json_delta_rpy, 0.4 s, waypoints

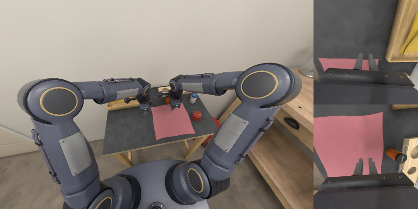R 458 -188 70, 11 1 -99, 99 -1 11, 16. L 461 -9 71, 11 0 -99, 99 -1 11, 16. Base. Head -10 50. Camera 49 -14 618, 63 -11 -77, -17 -98 0

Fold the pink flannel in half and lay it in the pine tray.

{"right": {"position": {"x": -42.3, "y": -64.8, "z": -25.5}, "rotation": {"roll": -0.2, "pitch": 6.3, "yaw": -0.5}}, "left": {"position": {"x": -42.6, "y": -64.0, "z": -25.4}, "rotation": {"roll": -0.3, "pitch": 6.3, "yaw": -0.5}}, "head": {"pan": 0.1, "tilt": 0.0}}
